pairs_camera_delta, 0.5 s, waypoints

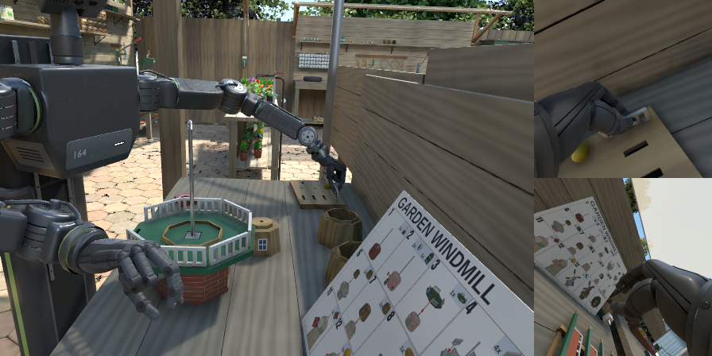R -129 156 458, 55 80 -24, 75 -60 -26, 23, tips 13 22 104, 20 57 106, 6 57 106, -8 34 56, -18 33 50. L 235 37 1245, -1 100 -3, -100 -1 -9, 0, tips 13 -31 104, 16 -44 106, 5 -37 55, -8 -34 49, -18 -34 45. Base. Camera 462, 4 -95 -31

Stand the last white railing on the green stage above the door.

R: position x=+0 y=+0 z=+0 grip=+1 thumb thumb_x=+0 thumb_y=+0 thumb_z=+0 index index_x=+0 index_y=+1 index_z=+0 ring ring_x=+0 ring_y=+0 ring_z=+0 little little_x=+1 little_y=+0 little_z=-1 | L: position x=-1 y=-46 z=-19 rotation rx=+0.7 ry=+1.0 rz=-1.1 thumb thumb_x=+1 thumb_y=-11 thumb_z=-4 index index_x=+1 index_y=+12 index_z=-5 middle middle_x=+0 middle_y=+0 middle_z=-2 ring ring_x=+0 ring_y=-1 ring_z=-2 little little_x=+0 little_y=-1 little_z=-2 | base forward=+0 left=+0 turn_left=+0.0
